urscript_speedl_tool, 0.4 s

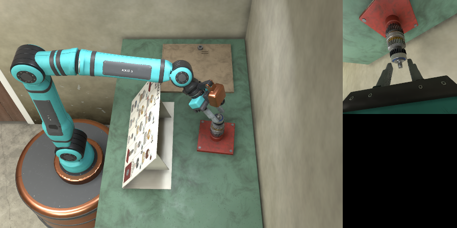R 136 1223 811, 62 69 -37, 51 0 86, 41. Base. Camera 1399, -3 83 56, 100 4 0

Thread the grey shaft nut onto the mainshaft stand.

speedl(in_tool([-0.005, 0.036, -0.146, -0.16, 0.05, -0.16]), a=5)
rq_move(160)
set_base([0.000, 0.000, 0.000])
